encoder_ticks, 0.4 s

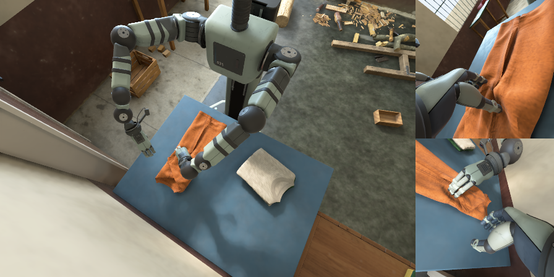R joints 110 33 53 80 28 -26 -91, 591 -142 917, 0 0 -100, 47 88 0, 36, tips 13 15 104, 18 63 106, 3 64 105, -11 64 102. L joints 99 4 36 54 -3 -65 -109, 534 8 856, -5 -6 -100, 50 86 -7, 58, tips 13 -7 107, 17 -76 107, 3 -79 105, -10 -79 103. Torso joints 709. Base. Camera 690 267 1748, -30 -23 -93, -51 86 -5
3303,2429,2654,2956,2365,1747,1016,36,13,15,104,18,63,106,3,64,105,-11,64,102,3179,2093,2463,2662,2019,1303,810,58,13,-7,107,17,-76,107,3,-79,105,-10,-79,103,709,0,0,2048

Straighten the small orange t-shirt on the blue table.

3303,2429,2654,2956,2365,1747,1016,36,13,15,104,18,63,106,3,63,105,-11,63,102,3224,2114,2473,2701,2026,1312,837,76,13,5,104,17,-84,105,3,-84,105,-10,-83,102,709,0,0,2048
